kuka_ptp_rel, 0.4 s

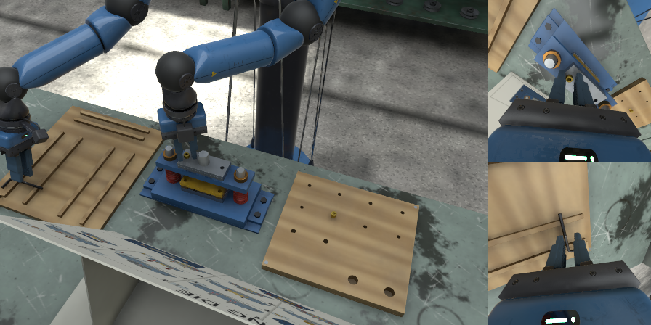R joints 35 29 56 10 -66 61, 583 -519 39, 34 -4 -94, 93 -13 34, 20. L joints -40 31 68 0 -99 66, 496 -128 119, 1 0 -100, -45 89 -1, 20. Torso joints 825. Base. Camera 1111 138 842, -64 -14 -75, -22 98 1

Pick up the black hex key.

L: PTP_REL {A1 0.01, A2 0.04, A3 -0.07, A4 0.05, A5 0.03, A6 0.19}
L: GRIP(0.0)
